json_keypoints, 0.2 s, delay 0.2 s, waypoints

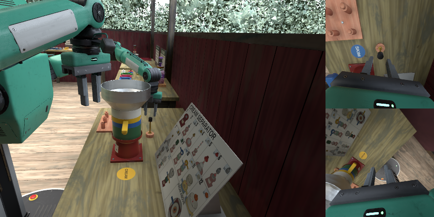R 418 -287 362, 0 0 -100, -63 -78 0, 27. L 617 158 130, 0 0 -100, 97 -24 0, 39. Base. Camera 532 -791 537, 15 92 -37, 99 -13 6
{"right": {"points": [417.9, -287.0, 482.0, 432.6, -269.1, 362.0, 402.9, -305.7, 362.1]}, "left": {"points": [617.9, 158.1, 250.5, 646.0, 151.2, 130.3, 588.9, 165.6, 130.6]}, "base": [0.0, 0.0, 0.000]}

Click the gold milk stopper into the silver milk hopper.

{"right": {"points": [416.7, -286.8, 481.4, 432.6, -269.4, 361.4, 403.0, -305.9, 361.4]}, "left": {"points": [617.3, 158.1, 251.3, 645.6, 151.2, 131.2, 588.5, 165.7, 131.4]}}
